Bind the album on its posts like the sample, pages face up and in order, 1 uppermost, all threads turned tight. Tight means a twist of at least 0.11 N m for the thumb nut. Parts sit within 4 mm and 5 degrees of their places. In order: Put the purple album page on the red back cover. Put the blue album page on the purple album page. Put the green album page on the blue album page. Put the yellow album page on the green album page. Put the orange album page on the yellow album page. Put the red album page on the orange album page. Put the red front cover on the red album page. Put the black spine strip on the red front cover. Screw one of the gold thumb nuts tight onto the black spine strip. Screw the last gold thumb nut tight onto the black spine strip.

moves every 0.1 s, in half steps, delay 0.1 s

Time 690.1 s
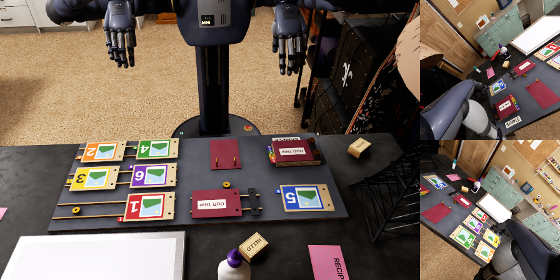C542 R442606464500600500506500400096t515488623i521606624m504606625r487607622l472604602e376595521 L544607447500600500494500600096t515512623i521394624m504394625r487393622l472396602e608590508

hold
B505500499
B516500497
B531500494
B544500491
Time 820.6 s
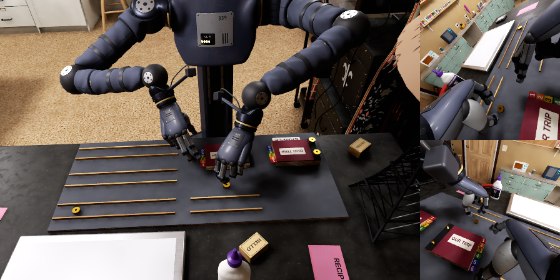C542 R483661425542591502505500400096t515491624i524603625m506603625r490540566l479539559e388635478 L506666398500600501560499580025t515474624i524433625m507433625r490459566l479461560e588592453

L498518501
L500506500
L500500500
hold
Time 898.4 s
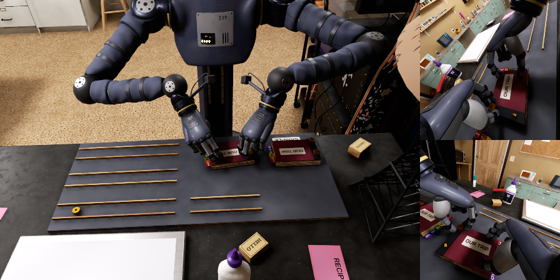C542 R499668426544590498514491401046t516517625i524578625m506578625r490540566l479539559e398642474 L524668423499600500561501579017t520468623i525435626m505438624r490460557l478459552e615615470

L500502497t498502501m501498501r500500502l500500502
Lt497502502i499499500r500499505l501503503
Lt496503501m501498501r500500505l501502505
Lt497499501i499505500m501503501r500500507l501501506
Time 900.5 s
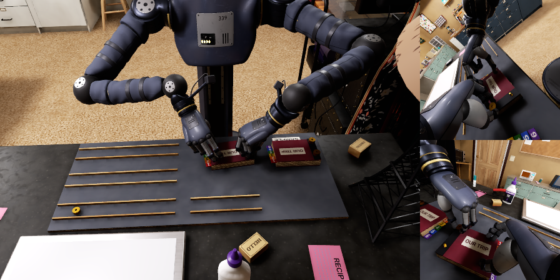C542 R499668426544590498514491401047t516516624i524578625m506578625r490540566l479539559e398642473 L524668422499600500600501507009t518465624i524439626m506444624r490458556l478459551e612614468

Lt494489496i499509497m500501499
Lt499496499i499503500m500501500r501500500
L498500501500492500500t501501500i499499500m500499500r501501500l500501500
L498500501502466499500t501502500i499498500m500498500e513484510
L500500503502440499500t500503500i499496500m500496500
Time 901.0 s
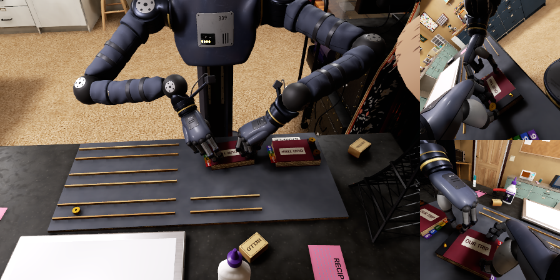C542 R499668425544590498514491401047t516516624i524578625m506578625r490540566l479539559e398642474 L524668422500600500598500518012t519468624i524438626m505443624r491459556l478459551e613613468

L500500503500428500500t500503500i500496500m500496500
Rt493497501 L498500501500426500500i500497500m500497500e513522515
L497500500500426500500e502558512
L500502497497438500500
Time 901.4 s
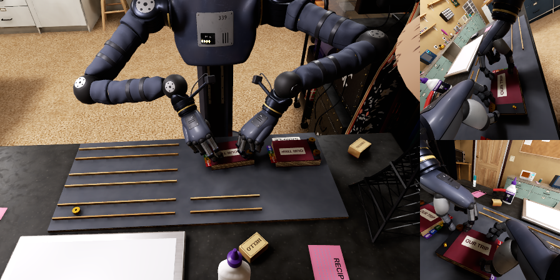C542 R499668426544590498514491401047t516517624i524578625m506578625r490540566l479539559e398643474 L524667423500600501575500566019t519470624i524434626m505438625r491459556l478459551e616617471

L502502496497458500500e492526499
L500502497500478500500
Lt499500500m501498500r500500503l501500501
Lt498501500i500501500m501497500r500501504
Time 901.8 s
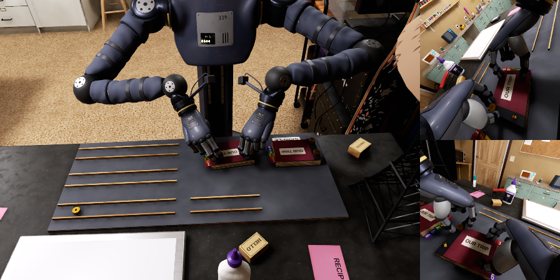C542 R499668426544590498514491401047t516517625i524578625m506578625r490540566l479539559e398642474 L524668423499600500560500580020t519471624i524433626m506438624r491459557l478459551e615620471

Ll500500502
L500502497500500500500t497499500i500503500m500500501r499500507l500502508
Rt493496500 Lt497496500i500507500m500503501
L500502500m500504500
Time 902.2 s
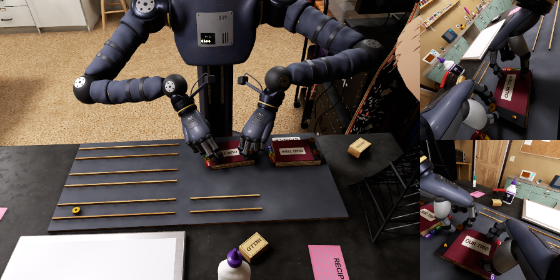C542 R499668426544590498514491401047t516517625i524578625m506578625r490540566l479539559e398642474 L524668423499600500560501580018t516470624i524437626m506436625r490460564l478461558e615620471

Rt493495500 Lt499496500i500505499m500505500r500500502
Lt500499500i500503499m500501500
Rt493495499 L502502499500504500500t502482494i498511496m500509496r500500499l501499498
L502502499500510500500t504468486i497518493m499516492r500500497
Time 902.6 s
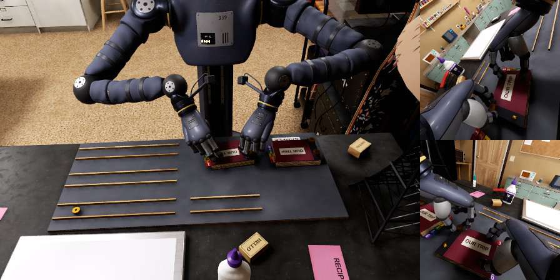C542 R499668426544590498514491401047t516516625i524578625m506578625r490540566l479539559e398642474 L524668423499600500560501580014t515468625i524440626m506438626r490460566l478461560e615620471

L502502499502530499500t504465483i496520492m499518491l501499497
L502502499502554499500t503467484r500500497l501500497
L500502497500566500500t502469485m499516492r500500497
L502502499500568500500t499472487i498519492m499514493r500500497l500500498
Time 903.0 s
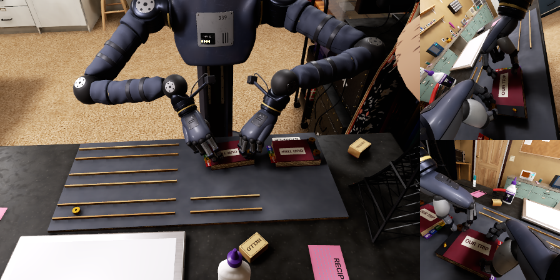C542 R499668426544590498514491401047t516516624i524578625m506578625r490540566l479539559e398642474 L524668423500600500580500560010t519465624i522440626m506441625r490460563l479460556e616619472

Rt493496501 L500502500501570502500t496474488i499518493m499511494r500500497l500500498
L502502499501570502500t494477490m500509495l500500498
Rt493497501 L500500497500558500500t492480492i498514495m500509496r500499497l500499498
L499500498500540500500t491481492m501508497l500499498
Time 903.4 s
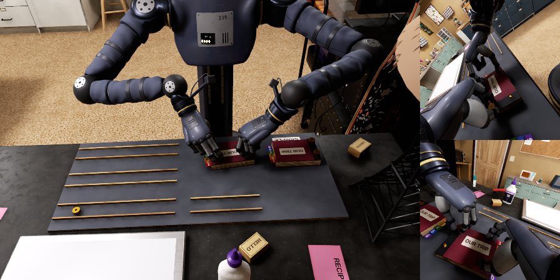C542 R499668426544590498514491401047t516516624i524578625m506578625r490540566l479539559e398642474 L524668423500600500599501513007t522464623i524441626m505443624r490460559l479460554e614619470

L498500501500522500500t490482493i497514495m501506498
L498500501500510500500t489483493i497513495m501504497r500499498l500499499
Lt490485494i497511496m501504498l500499499
Lt491486495i497510497m501503499
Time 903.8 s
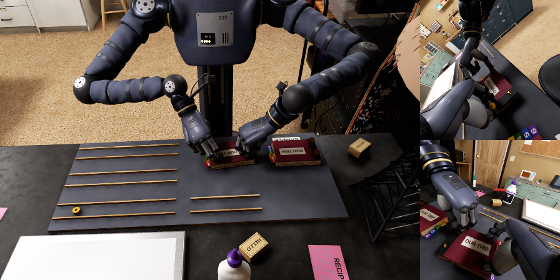C542 R499668426544590498514491401047t516516625i524578625m506578625r490540566l479539559e398642474 L524668423499600500600501499009t515465624i525441626m506442624r490459557l478459552e611620468

Lt496488495i497509497m500504498r499499499
L500500500502498499500t499494498i499504499m500502499r500499500
L500500500502496499500t502500500i501500500m500500499r500500501
L499500498500472500500t502501500i501498500m500499500
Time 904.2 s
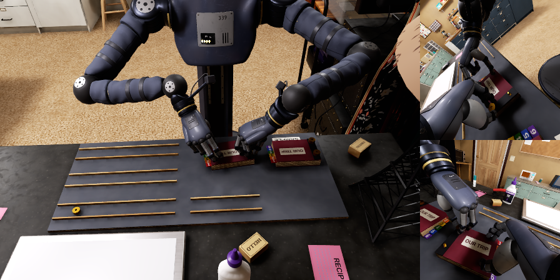C542 R499668426544590498514491401047t516516625i524578625m506578625r490540566l479539559e398642474 L524668423500600500600500500011t514467624i525441626m506441625r490458556l478458551e611620468

Rt492497500 L500500500500442500500t501502500i500497500m500497500r500501500e527482519
L500500500500424500500t501503500i500496500m500496500
L500500500500418500500t500504500i499494500m500495500r500500502l501502502e517514520
L499500498500418500500i499496499m501495500r500502503l501503503e501554517
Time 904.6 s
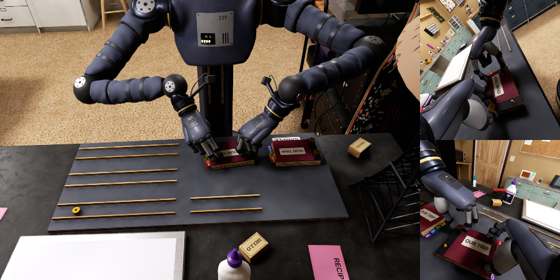C542 R499668426544590498514491401047t516517625i524578625m506578625r490540566l479539559e398642474 L524667423500600500587500550019t516470624i525436626m506437625r490459557l478459552e616619472

L500502497500428500500m501498500r500501506l500502505e489560509
Rt492496499 L499502496498450501500
L499502496500472500500i499500500r500500503l500500503
L500502497500488500500r500500502
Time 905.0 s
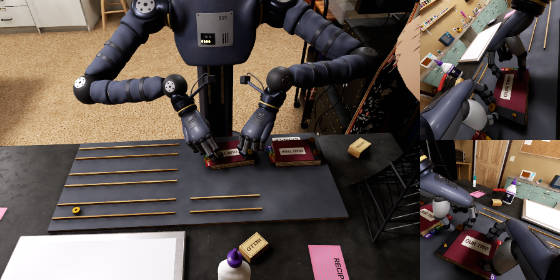C542 R499668426544590498514491401047t516516624i524578625m506578625r490540566l479539559e398643474 L524668423500600500561500579023t515472624i524434625m507434625r490460563l478461557e614628473

Lr500500502l501500502
Lr500500502
Lr500500502l500500502
Lt500496500i500504500m500504500
Rt493496501
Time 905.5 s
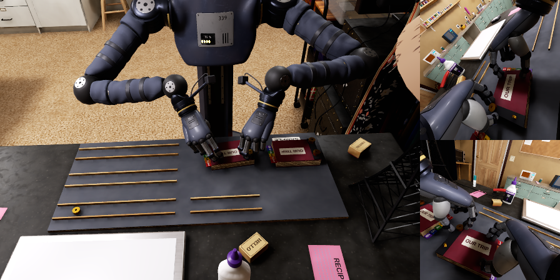C542 R499668426544590498514491401047t516516624i524578625m506578625r490540566l479539559e398643474 L524668423499600499560501580021t515472624i523435625m507435625r491460565l479461559e614628473

L499502498i500504500
Rt493497501 Lt500497500i500504500m500504500
L500502497502502499500t500497500i500505500m500504500
L500502497502508499500t500497500i500502500m500499500
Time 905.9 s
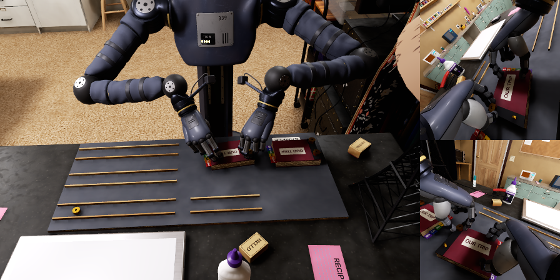C542 R499668426544590498514491401047t516516624i524578625m506578625r490540566l479539559e398643474 L524668423500600499560501580014t515468624i524439625m507439625r491460566l478461559e614628473

L502502499500524500500t501487496i499506498m499505498r500499499l501500499
L502504499500546500500t503472488i498513495m499513494r500500497l501499498
Rt492496500 L502502499500562500500t504466483i497517492m499517491l501500497
L500502497501568502500t502474488i497514494m500513494r500500497l501500497
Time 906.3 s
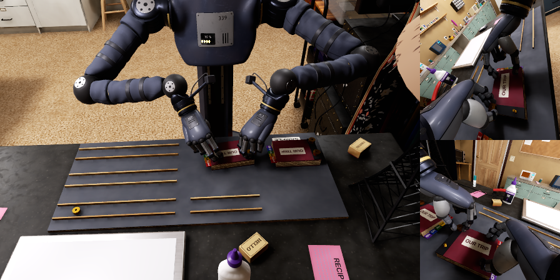C542 R499668426544590498514491401047t516517625i524578625m506578625r490540566l479539559e398643474 L524668423500600500578500563009t517465623i524440625m506440624r491460564l479461558e615626473

L499502498501570502500t500473487i497516493m500513493r500500497l500500498
L497500500500570500500t498470485i496519492m499514493l500500498
L498500501500562500500t496467482i496521491m499515492r499500497l500500498
L500500500500546500500t495468483i496519492l500499498
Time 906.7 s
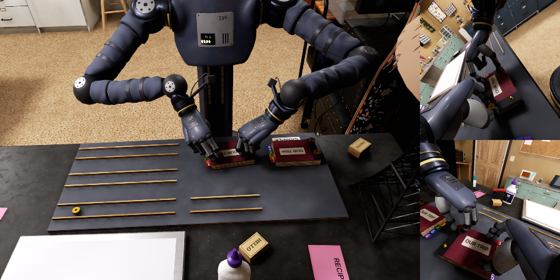C542 R499668426544590498514491401047t516516625i524578625m506578625r490540566l479539559e398643473 L524668423500600500599500512006t522462622i522441625m505442624r491460560l479461555e612626470

L500500497500528500500t492476489i499515494m501511494r500499497l500499498
Rt493496499 Lt491477489l500499498
Lt490474487i499517493m500513493r500499498l500499498
Lt490471485m500514492
